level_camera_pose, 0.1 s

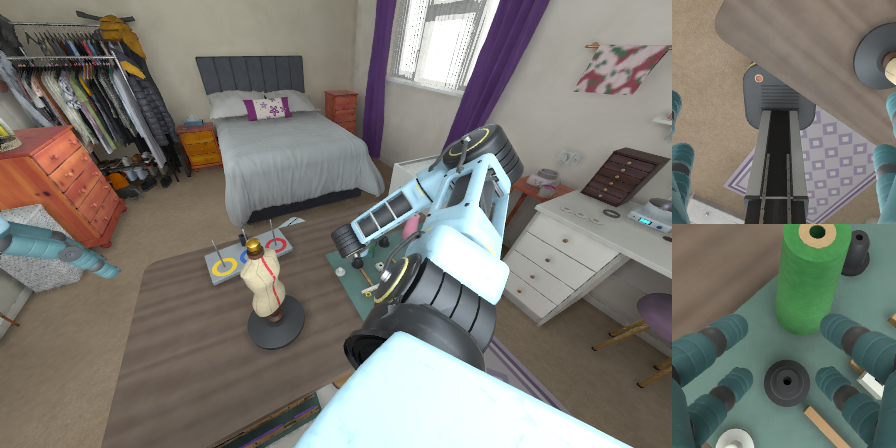R 84 533 533, 23 73 65, 94 0 -33, 40, tips 19 -28 131, 19 28 131, -19 28 131, -19 -28 131. L -325 218 127, 0 100 0, 50 0 87, 112, tips 19 66 131, 19 -66 131, -19 -66 131, -19 66 131. Base. Head -60 39. Camera 623, 1 64 77, 100 -1 0
R521633383523573565594500467040t500500500i500500500m500500500r500500500 L419555282500600500550500587112t500500500i500500500m500500500r500500500 B500500500 E500500

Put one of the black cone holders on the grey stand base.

R521634383524573564594500465041i500501500
